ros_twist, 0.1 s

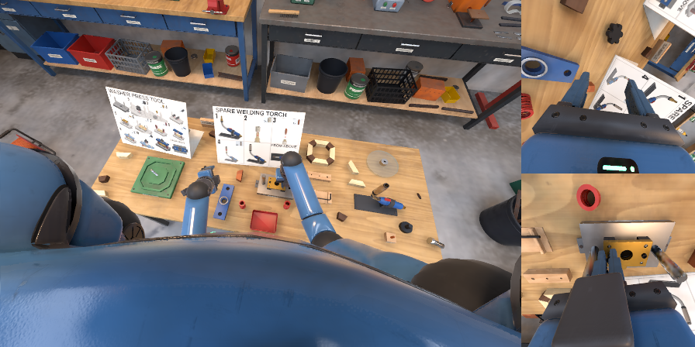R 460 -44 74, 0 0 -100, -16 99 0, 8. L 422 282 137, 63 12 -77, 71 31 63, 65. Base. Camera 91 10 923, 43 7 -90, 17 -99 0

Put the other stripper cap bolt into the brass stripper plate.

right_twist: {linear: {x: -0.004, y: -0.001, z: -0.025}, angular: {x: 0.00, y: 0.00, z: 0.00}}
right_gripper: {position: 0.000}
left_twist: {linear: {x: 0.000, y: 0.000, z: 0.000}, angular: {x: 0.00, y: 0.00, z: 0.00}}
left_gripper: {position: 0.065}
cmd_vel: {linear: {x: 0.000, y: 0.000}, angular: {z: 0.00}}
